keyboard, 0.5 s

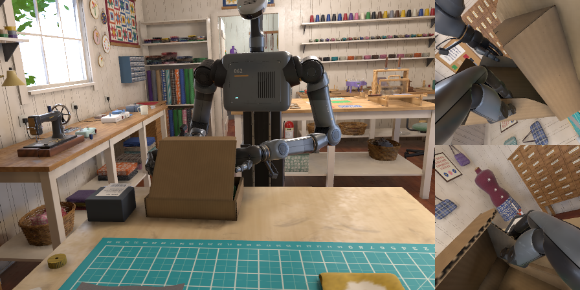R -216 342 1085, 14 26 -96, -99 0 -15, 0, tips 16 39 123, 24 55 125, 6 54 125, -13 52 120. L 38 345 1044, -35 3 -93, 93 0 -35, 0, tips 17 -36 124, 24 -51 125, 6 -51 123, -13 -49 120. Base. Camera 470, -1 24 97, 100 4 0

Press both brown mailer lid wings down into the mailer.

R> f14 w11 k1 q1 index 0 0 -1 L> d2 f14 w12 k1 j1
